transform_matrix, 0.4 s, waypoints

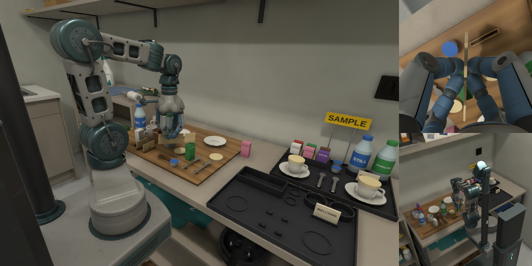R 372 120 999, -3 -2 -100, 96 27 -3, 11, tips 0 -15 158, 16 0 158, 0 15 157, -15 0 157. Base. Camera -156 -414 1319, 74 55 -39, 60 -80 3
matrix: -0.272 0.962 -0.027 0.372 0.962 0.272 -0.015 0.120 -0.007 -0.030 -1.000 0.999; gripper: 0.011; thumb: 0.000 -0.015 0.158; index: 0.016 0.000 0.158; middle: 0.000 0.015 0.157; ring: -0.015 0.000 0.157
base: 0.000 0.000 0.000

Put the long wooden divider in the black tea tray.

matrix: -0.543 0.840 -0.010 0.373 0.840 0.543 -0.008 0.217 -0.001 -0.012 -1.000 0.984; gripper: 0.009; middle: 0.000 0.013 0.156; ring: -0.013 0.000 0.156
